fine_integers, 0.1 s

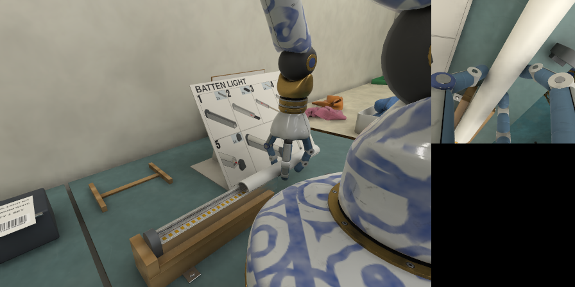R 155 -296 67, 2 -3 -100, -77 64 -3, 45, tips 0 -31 147, 26 15 146, -26 15 147. Base. Camera 218 228 351, 19 -90 -38, -98 -19 -5
15518,-29598,6735,-13386,28358,-521,4516,0,-3104,14661,2639,1537,14644,-2595,1539,14673,0,0,0

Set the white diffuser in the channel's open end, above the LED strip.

15522,-29599,7059,-13386,28354,-520,5209,0,-3510,14665,3028,1734,14642,-3090,1738,14673,0,-1,-2
